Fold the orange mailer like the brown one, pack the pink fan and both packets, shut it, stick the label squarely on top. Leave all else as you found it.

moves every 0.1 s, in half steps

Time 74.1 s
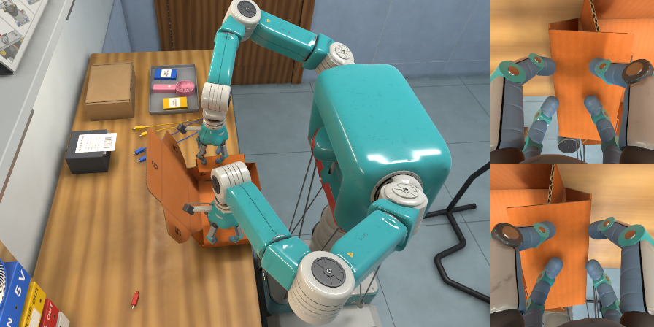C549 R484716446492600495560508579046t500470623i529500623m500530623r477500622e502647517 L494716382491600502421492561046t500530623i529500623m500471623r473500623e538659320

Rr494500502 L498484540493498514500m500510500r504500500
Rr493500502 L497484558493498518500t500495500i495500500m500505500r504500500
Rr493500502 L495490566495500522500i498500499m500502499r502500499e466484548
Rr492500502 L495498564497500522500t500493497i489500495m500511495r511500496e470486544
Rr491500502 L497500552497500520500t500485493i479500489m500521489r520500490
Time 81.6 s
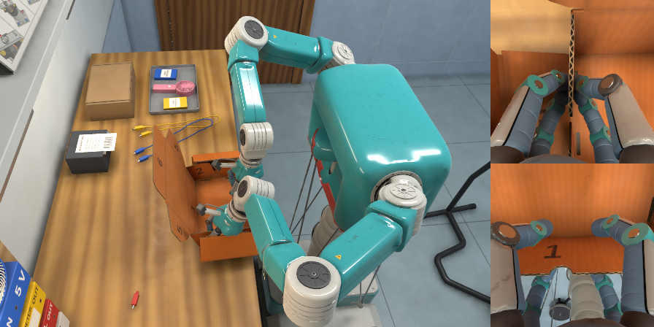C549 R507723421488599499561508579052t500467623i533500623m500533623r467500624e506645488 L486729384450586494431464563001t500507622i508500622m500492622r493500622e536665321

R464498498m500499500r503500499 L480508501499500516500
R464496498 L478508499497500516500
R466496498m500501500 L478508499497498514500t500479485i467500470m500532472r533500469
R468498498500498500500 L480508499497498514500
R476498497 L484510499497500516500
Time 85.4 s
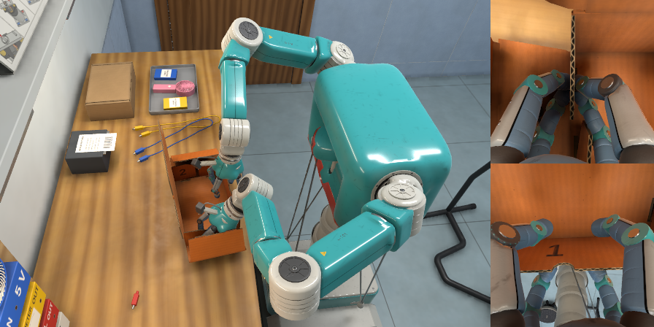C549 R494723423488599498553508584052t500467623i533500623m500533623r468500623e503649493 L480732386438577484429455554001t500507622i508500622m500492622r493500622e530672326

R504478500r496500500 L508516502498500502500
R504460504i504500500r495500500 L508518504498500500500
R497446516t500495500i506500500m500506500r493500500
R483440529496500498500
R474446543484498495500r497500501
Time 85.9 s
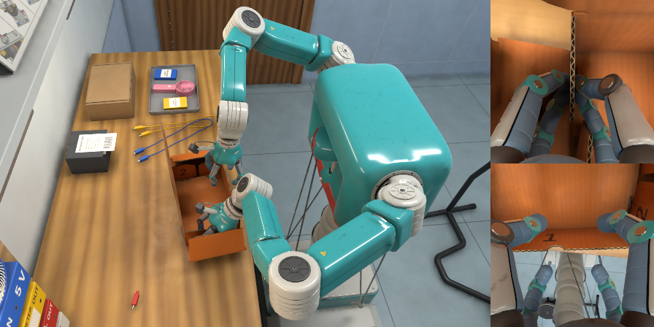C549 R492711427489599495553510584066t500460623i540500623m500540623r460500623e504644498 L480732386439578484428455554001t500507622i508500622m500492622r493500622e530672327

R469458554472496491500
R465472562467496490500e494516618
R461482564465494490500e500526618 L508516502
R461486566465494490500
R461488566465496490500
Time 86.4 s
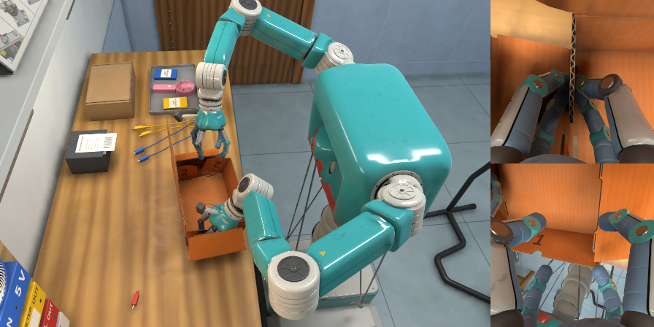C549 R483705444499593463551532580067t500460623i541500623m500541623r459500624e503649529 L480733386438577483429455554001t500506622i507500622m500492622r493500622e529673327

R463492566465496490500
R461496566465494490500
R459506564465494490500
R461516562465494490500
R463528558465494490500
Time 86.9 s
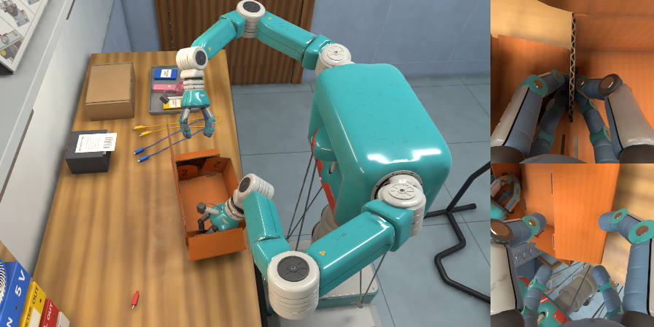C549 R473706459509577437551550570067t500460623i541500623m500541623r460500624e509665552 L480733386438577483429455554001t500506622i507500622m500492622r493500622e529673327

R466540548467496490500
R479554519478496493500
R493558490490498497500
R501536484
R502512494500500500500
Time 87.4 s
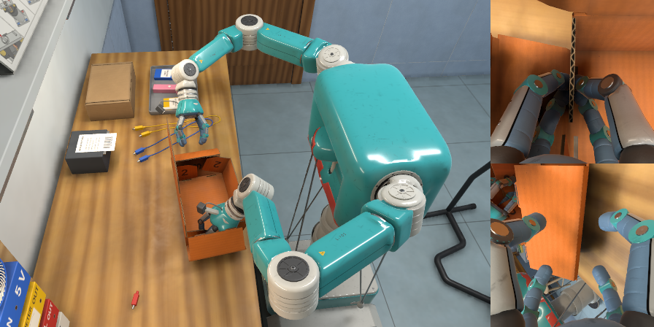C549 R469718462515564425553559561068t500460623i541500623m500541623r460500624e510679555 L480733386438577483429455554001t500506622i507500622m500492622r493500622e529673327

hold
hold
R537494516502506500500t500504500i496500500m500496500r505500500
R574492532502512502500t500512500i488500500m500488500r512500500e549466564
R588494537502516502500t500512500i488500500r512500500
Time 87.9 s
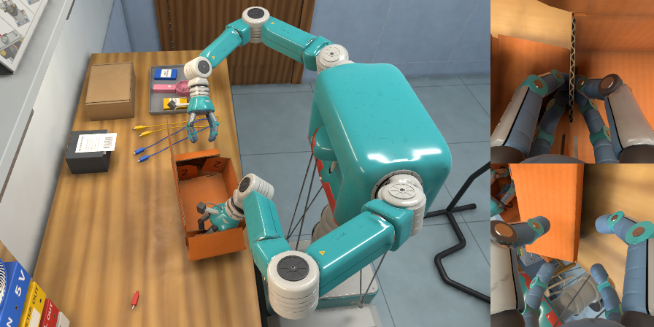C549 R479717467510565425556559558054t500467623i535500624m500535623r466500624e515675562 L480733386438577483429455554001t500506622i507500622m500492622r493500622e529673327

R588498531504516502500t500505500i495500500m500494500r502500499 L506512500502500496500
R589506519504516500500t500508497i488500496m500488497r513500496 L506510498503502488500
R590510505504514500500t500503500i496500500m500497500r504500500 L506508496505502482500
R587520487504514500500t500507498i490500497m500491497r510500497 L506508496505502484500
R581526472504514500500t500515494i479500491m500480491r520500491
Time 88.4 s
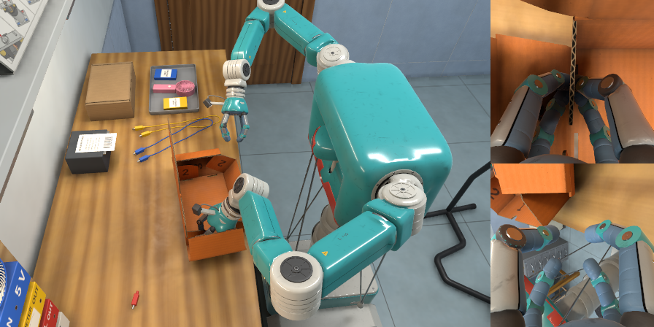C549 R500721469499568427563557552037t500475622i525500622m500525622r475500622e528667573 L481733386444582486426459554001t500506622i507500622m500492622r493500622e530671326

R562526451504514500500t500499501i502500501m500501501r498500501
R541526436502512500500e446528455
R520524423502514500500
R506520416504516500500t500496501
R490506432502512502500
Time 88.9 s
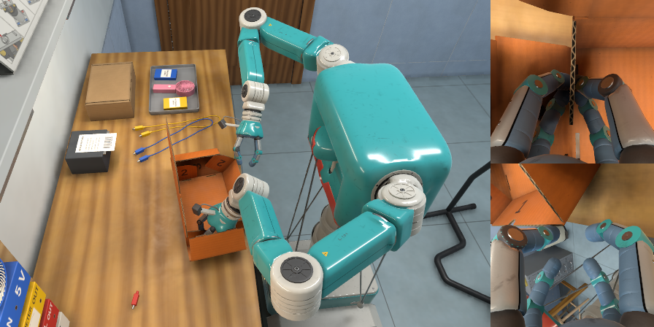C549 R510729450489571430570556545037t500475623i526500623m500526623r474500623e513675559 L481732386444582486426459554001t500506622i507500622m500492622r493500622e530672326

R474492465
R469484490500502500500
R472486493t500497501
R474490493
R478492493t500496501
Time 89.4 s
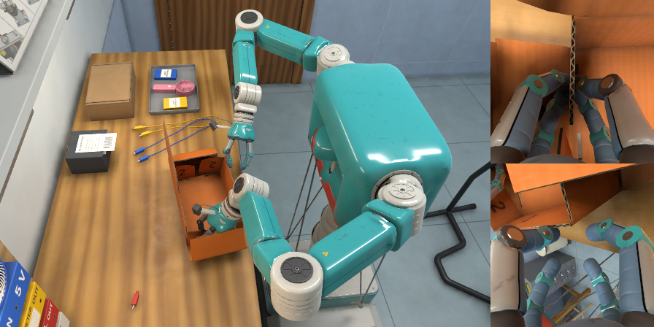C549 R502726447487570430571556544037t500475623i526500623m500526623r474500623e510675555 L481732386444582486426459554001t500506622i508500622m500492622r493500622e530672326

R484494495 L506510498500500496500
R490496497t500496501
Rt500496501
R498498498
Rt500496501
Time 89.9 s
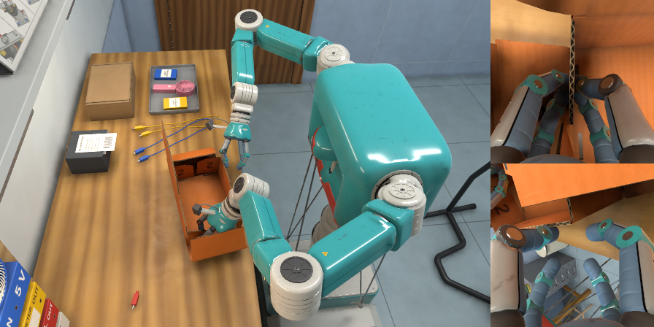C549 R500726446487570430571556544038t500474623i526500623m500526623r474500623e509674554 L481732386444582486426459553001t500506622i508500622m500492622r493500622e530672326

Rt500496501
hold
R502498492500494500500t500495501 L506514498
R505500482500486500500 L506518498
R507502478500482500500 L506520498
R507502478500482500500t500497501
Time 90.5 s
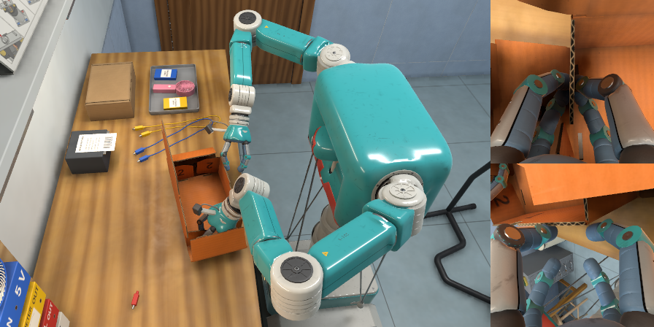C549 R501726443493570429567556549040t500472623i526500623m500526623r474500623e508674551 L481732386444581486426459553001t500506622i508500622m500492622r493500622e530672326

R508502466500486500500
R509498451t500498501e475502451
R504496456 Le498500502
R495496474t500498501
R489496489
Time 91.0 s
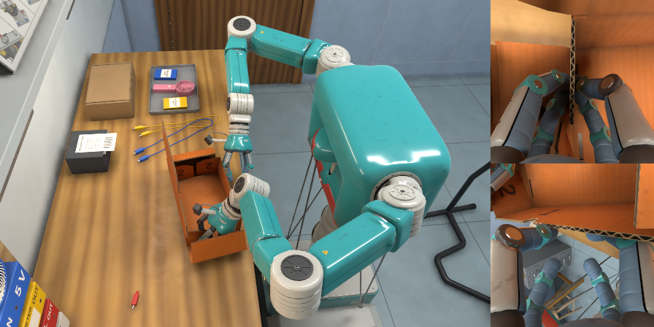C549 R503726435498570429563556554040t500473623i526500623m500526623r474500623e503674542 L481732386444581485426459554001t500506622i508500622m500492622r493500622e530671326

R488496493
hold
R494498498t500496502
hold
hold
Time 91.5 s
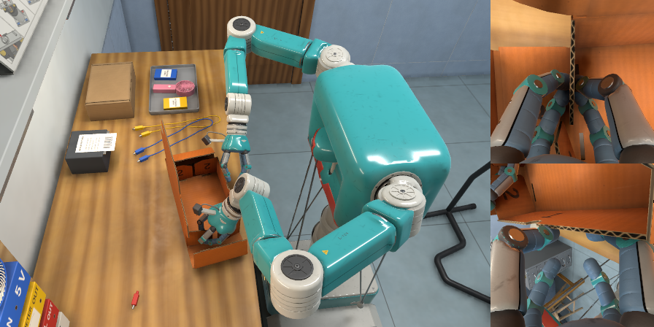C549 R501726434498570429563556553038t500475624i526500623m500526623r474500623e503674542 L481733386444581485426459553001t500506622i508500622m500492622r493500622e530671326

Rt500495501 L506520498502502506500
L508520498505502518500
Rt500494501 L508520498505504522500
L508520498505504524500
L510524499503504520500
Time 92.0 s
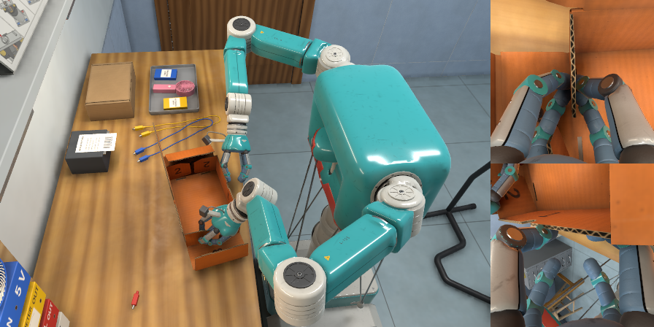C549 R501725433498570429563557554040t500473624i526500623m500526623r474500623e503674542 L481732386434574488431447550001t500507622i508500622m500492622r493500622e532673324

hold
hold
Rt500497500
L508524502495506512500
R498502504502500500500 L506522502488504501500
R502502506502498500500 L504516502485502489500
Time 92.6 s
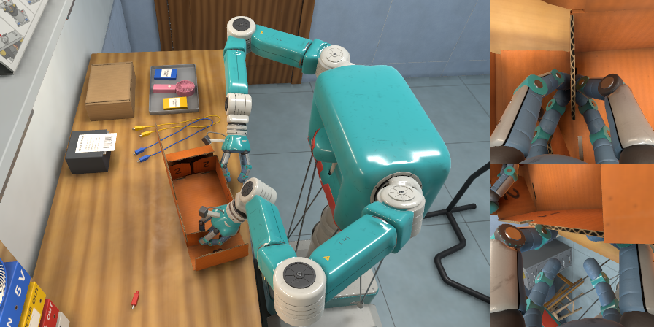C549 R501726434498570429562556554040t500472623i526500623m500526623r474500623e503674542 L481732386437577487429451551001t500507622i508500622m500492622r493500623e531673325

R502500506500498498500 L502512502491500482500
Rt500499500 L500508504501498482500
L500508506503488488500
Rt500499501 L501510510502480496500
L499510512500476498500
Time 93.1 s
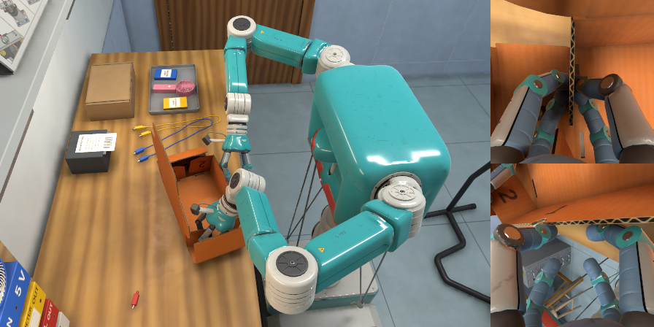C549 R502726434499570429562556554040t500472623i526500623m500526623r474500623e503674543 L480732387448583480420461544001t500506621i508500622m500492622r493500622e528672330

Rt500499501 L499510512502476498500
L500508508502484496500
Rt500502499
hold
hold
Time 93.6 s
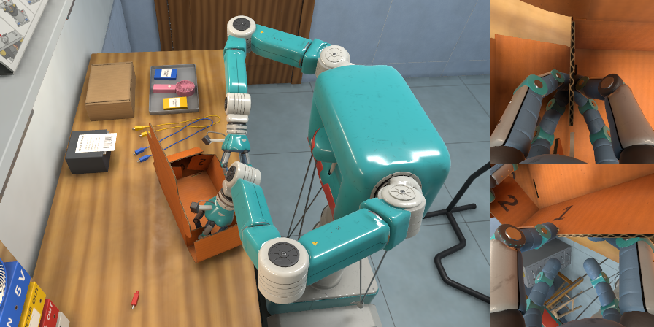C549 R502726434499570429563556554040t500472623i526500623m500526623r474500623e503674543 L480732388451583473415461534001t500506621i508500622m500492622r493500623e525673334

R506488502
R512480505
R525486511
R533502516 L504510500502502498500
R527518513 L504510498502508498500
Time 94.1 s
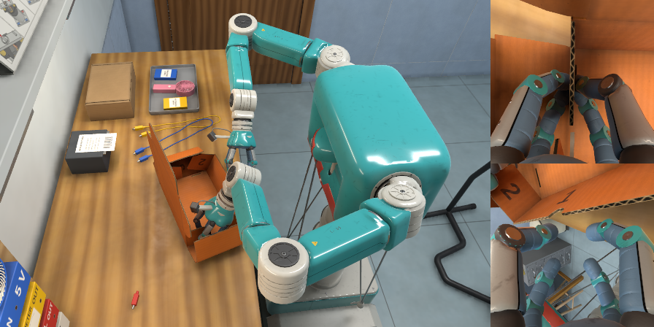C549 R505724436499570429562556554040t500473623i526500623m500526623r474500623e504673545 L480732388451583473415461534001t500506621i508500622m500492622r493500622e525673334

R512524505 L504510494502514496500
R502516500500502500500 L500510492502520496500e515494477
R498502494500506500500 L497510490502526498500
R493496490500512500500 L495510490502528498500
R491496488500516500500 L495510488502530496500
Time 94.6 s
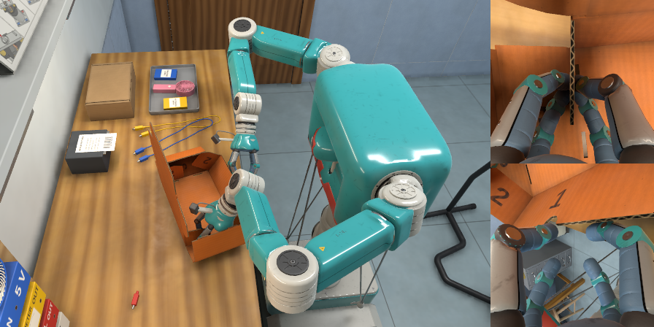C549 R507727437496570429564556552040t500473623i526500623m500526623r474500623e504677544 L480732387447583482422460548001t500506621i508500622m500492622r493500622e529671328

R489494489500520500500e493506488 L493512486500528496500
R489494489500520500500e493508484 L495512486500526498500
R489494489500516500500 L497514488500524498500
R491496490500512498500 L497514490500520498500
R494496494500508500500
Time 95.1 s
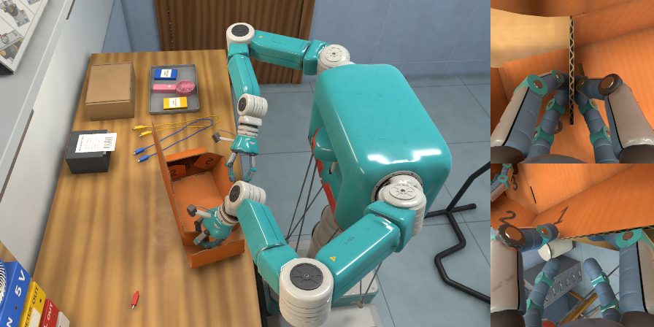C549 R504726434484570430573556540039t500473623i527500623m500526623r474500623e502680541 L478732384444583495436460566001t500506621i508500622m500492622r493500622e534670321

R496498498 L500512496500504496500
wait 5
R498500500
hold
hold
hold
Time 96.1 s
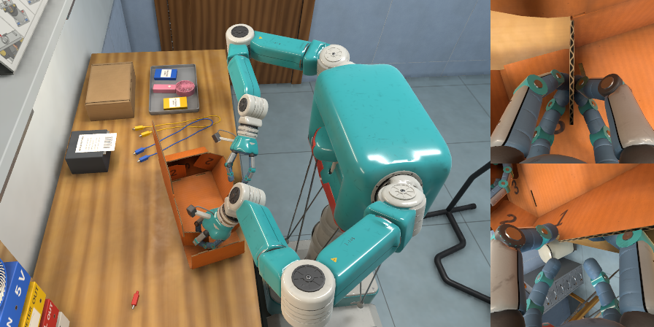C549 R504726433483570431573557539039t500473623i527500623m500526623r474500623e502680541 L478732384444583496437461567001t500506621i508500622m500492622r493500622e535670321

R514478503 L500508500500496496500
R529460511502496498500 L502502504502492496500
R535476522502484500500 L502502508502484498500
R530506528500472500500 L503504512500478498500
R506536532500466500500 L503508510500484498500
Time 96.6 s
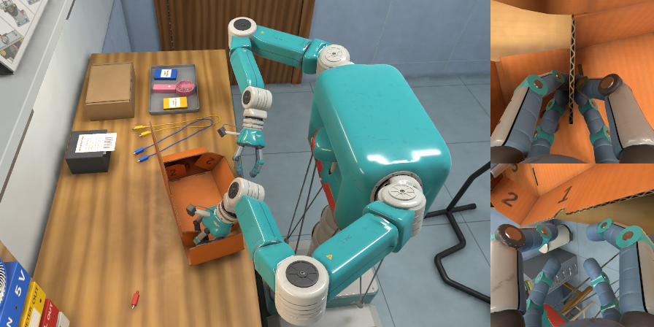C549 R510722437488571430569556545039t500473623i527500623m500526623r474500623e504676545 L478732385445583492431461561001t500506621i508500622m500492622r493500622e532670324

R481548529500468500500e513488525 L502512504
R481532517498480500500
R490510507
hold
hold
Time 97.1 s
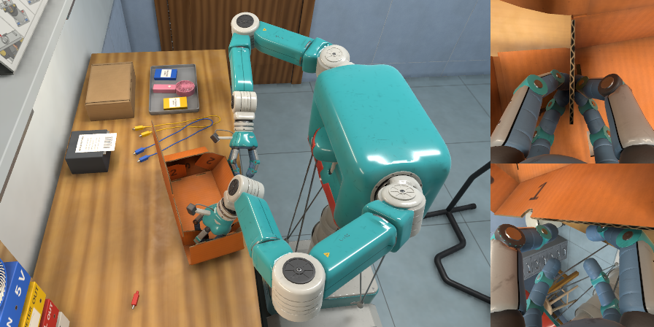C549 R508730442502570429560556557039t500473623i527500623m500526623r474500623e506675549 L478732386445583489428460557001t500506621i508500622m500492622r493500622e531671325

R506466498506500504500t500502500i498500500m500499500r502500500
R506436494515500509500t500506498i491500497m500492497r509500497
R493430488523498515500t500502500i498500500m500499500r501500500
R479436483527498517500t500507497i489500496m500489496r511500496
R461450478529498521500t500498501i503500501m500503501r497500501
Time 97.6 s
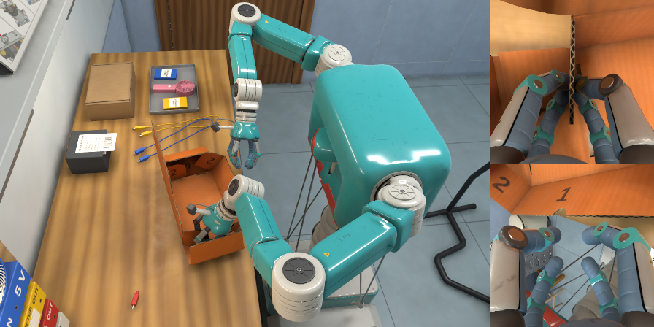C549 R506717440495580440554552566031t500477622i521500622m500522622r479500622e505662542 L478732386445583489428460557001t500506621i508500622m500492622r493500622e531671325

R447466475531498520500t500498501e488442429
R439478473531498520500m500506502r494500502
R437484473531498520500i503500501
R437496475531498520500m500501501
R435502475531498522500
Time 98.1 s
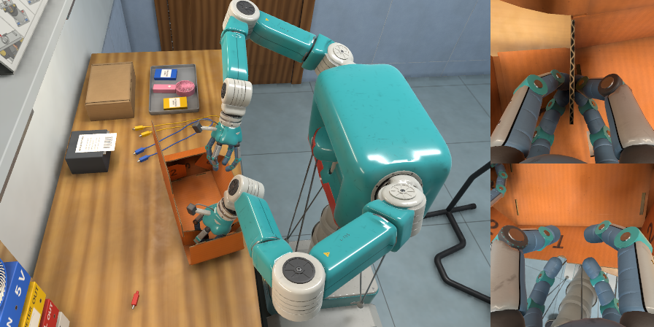C549 R489712434480592466543540581036t500476623i524500623m500525623r476500623e502650523 L478732386445583489428460557001t500506621i508500622m500492622r493500622e531671325

R435510477531498522500
R435512479529498521500
R435518483521500515500
R441522489513500509500
R464514494
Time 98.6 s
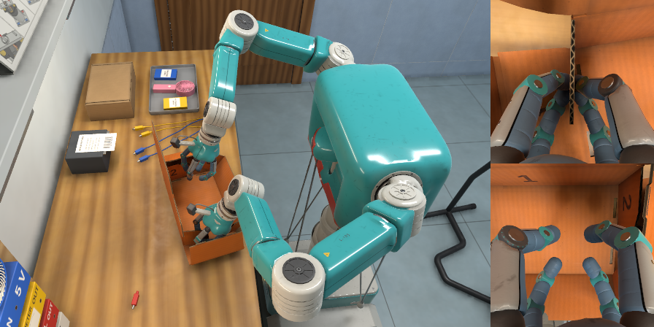C549 R471716429466593487537526589036t500475623i524500623m500525623r476500623e500651506 L478732386445583489428460557001t500506621i508500622m500492622r493500622e531671325

hold
hold
hold
R500498500500500502500
hold
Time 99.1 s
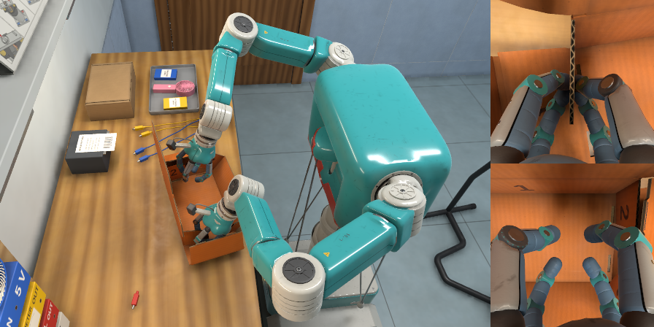C549 R470717429465593487537526589036t500475623i524500623m500525623r476500623e500652505 L478732386445583489428460557001t500506621i508500622m500492622r493500622e531671325

R497504510
R489512529
R482516545
R481512553
R481506553
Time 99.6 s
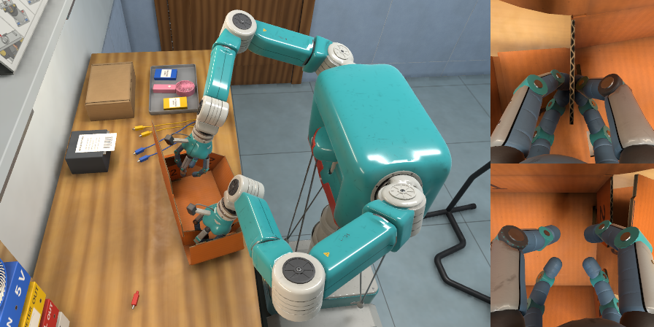C549 R467720438465593487537527589036t500475623i524500623m500525623r476500623e500653513 L478732386445583489428460557001t500506621i508500622m500492622r493500622e531671325

R481502551498500502500e504496546
R482510537498500506500
R485522515497500510500
R484534497495500512500t500502499i497500499m500496499r503500499
R484536491495500514500t500510496i485500494m500484494r515500494
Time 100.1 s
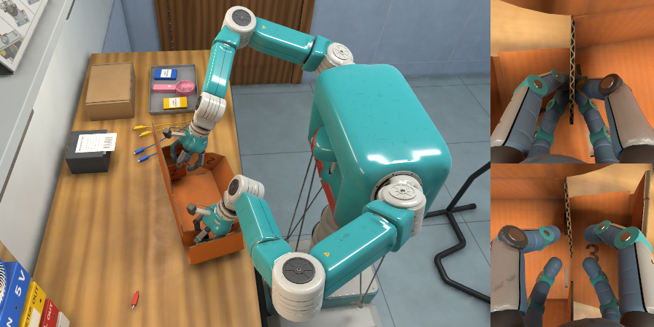C549 R462724445460590485535531588036t500476623i524500623m500525623r476500623e500655520 L478732386445583489428460557001t500506621i508500622m500492622r493500622e531671325

R485538491495500516500t500517492i476500488m500476487r524500488
R485536491495500514500t500522488i470500481m500469480r531500481
R488526493497500510500t500495504i507500505m500506505r493500505
Rt500492505i506500505m500506505r495500505
R496514500t500501500i493500498m500493498r508500497
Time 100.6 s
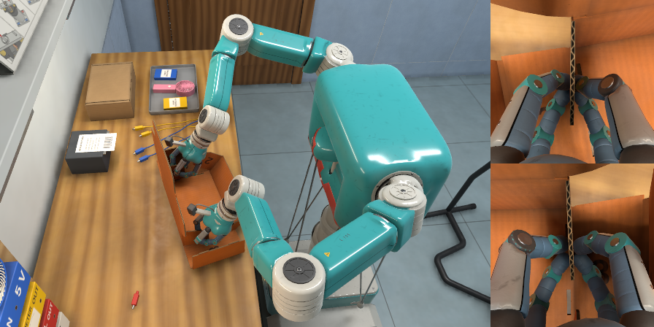C549 R458732443449584481531538587014t500484621i512500620m500512620r487500620e498661518 L478732386445583489428460557001t500506621i508500622m500492622r493500623e531671325

Rt500518489i475500482m500475482r525500482
Rt500521487i473500479m500473479r527500479 L502510500
Rt500514492i478500483m500477482r524500482
Rt500512492r524500481
Rt500513491r524500482
R502498498
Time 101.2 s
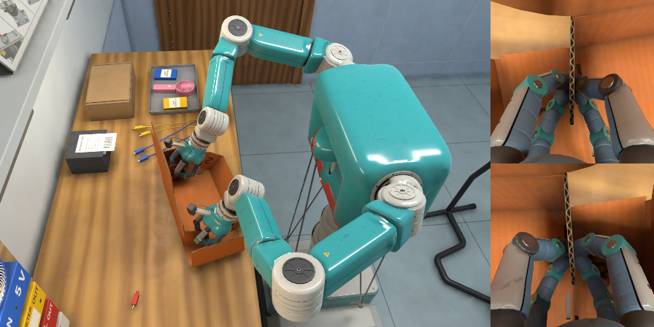C549 R458733443449584482531538587003t500491618i507500618m500508618r491500618e498661518 L478732386445583489428460557001t500506621i508500622m500492622r493500622e531671325

R504502494
R506506494
R506510496
R506512496
Li468500473r532500470
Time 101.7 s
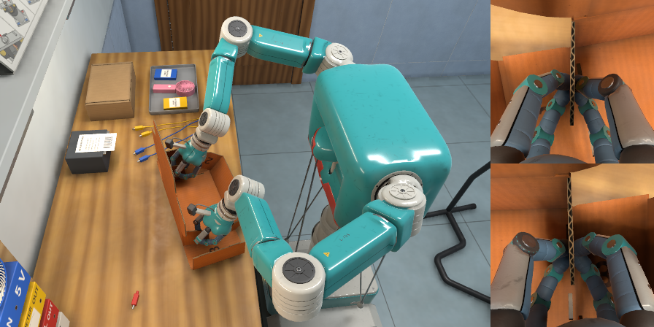C549 R458733442448584482532539587003t500492618i508500618m500508618r491500619e498662517 L478732386445583489428460557001t500506621i508500622m500492622r493500623e531671325

hold
hold
Lm499533470
L500506502502496496500
L500502508502484496500
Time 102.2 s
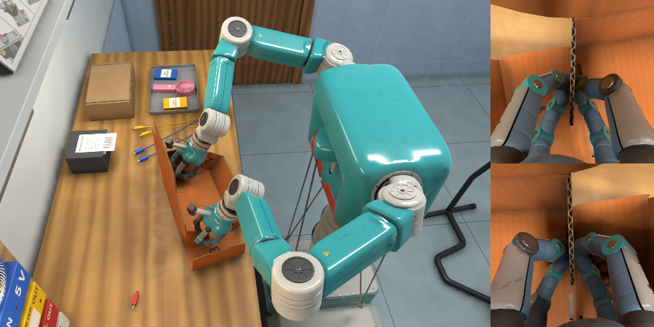C549 R458733442448584482532539586003t500492618i508500618m500508618r491500619e498662517 L478733386446583487426461555001t500506621i507500622m500492622r493500622e530671326

L499498514502474496500
L497496516502470498500
L495496516502468498500e474500539
L495496514502468498500e476498539
L495496510500476498500t500487492i480500487m499521486r520500486
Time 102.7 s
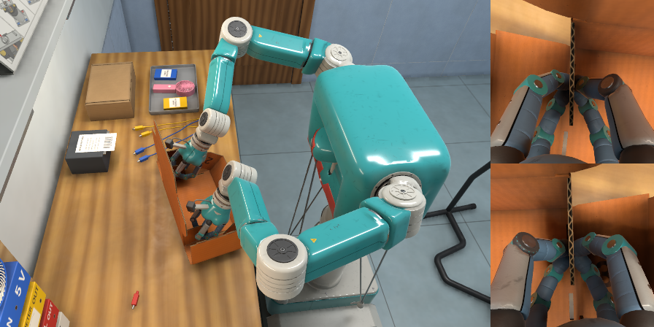C549 R458733442448584482532539586003t500492618i508500618m500508618r491500619e498662518 L477732389452583472414461532001t500506621i508500622m500492622r493500623e524672335

L498496504502492498500t500499499i498500499m500502499r502500499
L502496500502508500500t500501500i501500500m500499500r499500500
L504496494500518500500t500502500i502500500m500498500r498500500
L504496492500518498500t500503499i503500499m500497499r497500499
L504494496t500507500i507500500m500493500r492500500
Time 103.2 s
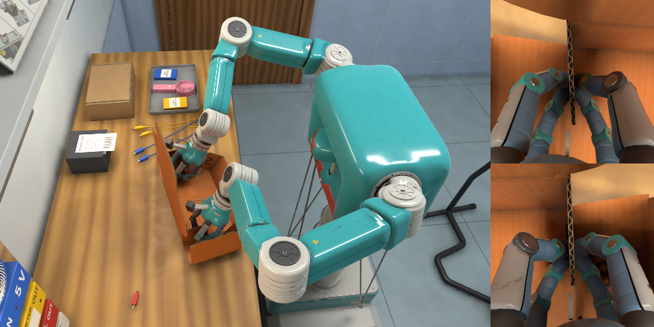C549 R458733442448584481532539587003t500492618i508500618m500508618r491500619e498662517 L478732389451584476416462539007t500510622i511500623m500489623r490500623e525671334

L504480498502506498500t500518500i518500500m500483499r482500499
R502508500 L508454498506508492500t500521501i524500500m500480501r478500500
L512440495507508482500t500515501i517500500r484500500
L512440497509506476500i508500501
L512446499511502473500
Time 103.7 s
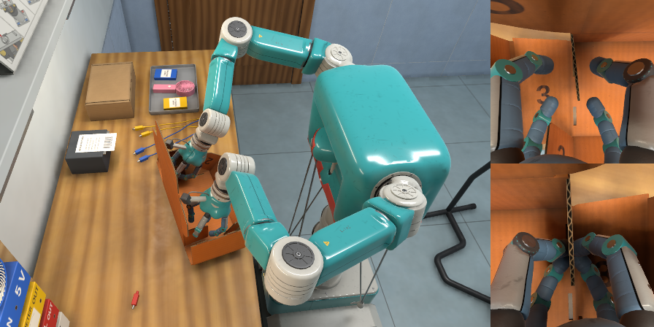C549 R459733442449584481531539587003t500492618i508500618m500508618r491500619e498662517 L481720388462591485414472542049t500531623i532500623m500469623r468500623e528665330

L516450501513500471500r499500500
L526458503513500471500
L536468502513500471500
L544478502511500471500
L546484504511498471500
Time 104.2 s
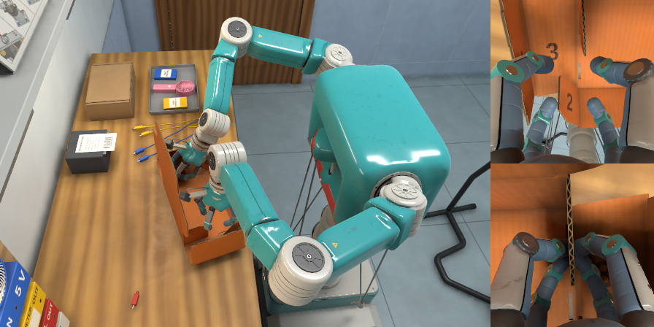C549 R459733442449584481531539587003t500492618i508500618m500508618r491500619e498662517 L490711389489599495409492540050t500531623i532500624m500468623r468500623e531661328

L538490502509498478500
L520496501505500488500
L506498500
hold
hold
L516518501495498510500t500495500i495500500m500505500r505500500
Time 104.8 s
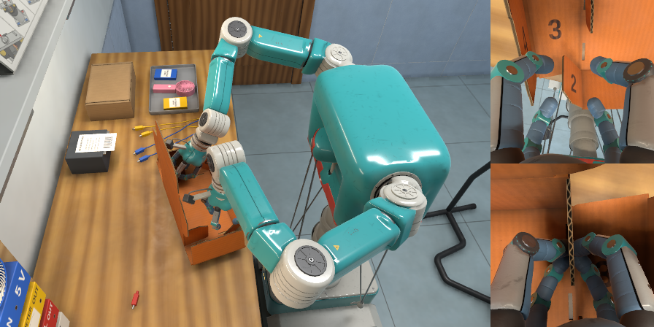C549 R459733442449584481531539587003t500492618i508500618m500508618r491500619e498662517 L494710390497600499408498540050t500531623i532500624m500468623r468500623e531661327

L530540502491498520500
L522560501495500516500e503516490
L504566502t500494498i490500497m500510497r509500498
L483538519t500499500i499500500m500501500r501500500
L466502538t500501500i501500500m500499500
